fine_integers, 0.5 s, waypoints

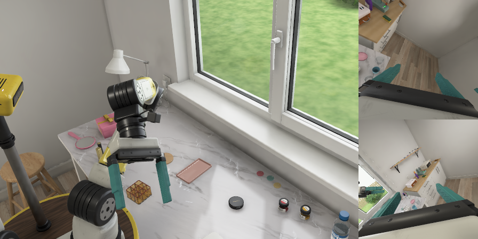R 414 -240 1335, 67 70 -23, 63 -71 -32, 110. L 405 201 1328, 72 -31 -62, -4 -91 42, 110. Camera 958 -18 1906, -72 44 -54, 57 82 -10
41421,-24019,133538,-19910,-4842,-13580,11000,40496,20132,132836,24984,1904,10813,11000

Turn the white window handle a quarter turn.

41358,-24002,133606,-19903,-4843,-13594,11000,33201,32722,132987,24373,7741,12506,10500
